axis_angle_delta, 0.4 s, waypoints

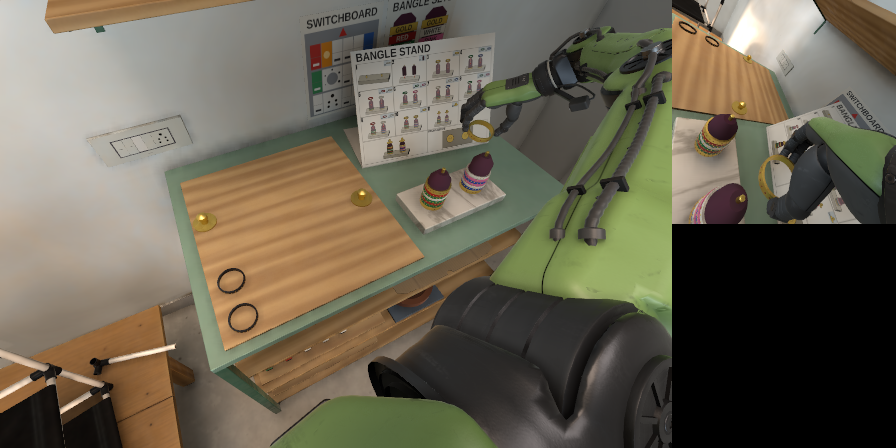R 393 -679 188, 16 -9 -98, 80 60 7, 54, tips 13 13 124, 21 83 125, 5 82 125, -12 77 122. Base. Head -37 53. Camera 110 -45 626, 48 -36 -80, -60 -80 0

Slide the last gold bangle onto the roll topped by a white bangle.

position: -3.4 -0.2 -3.1; rotation: 0.44 0.55 -0.71 15.0; gripper: 4.0; thumb: 0.2 1.0 0.0; index: -0.1 -0.7 0.0; middle: 0.0 -0.4 -0.1; ring: 0.0 0.1 0.0
base: 0.0 0.0 0.0
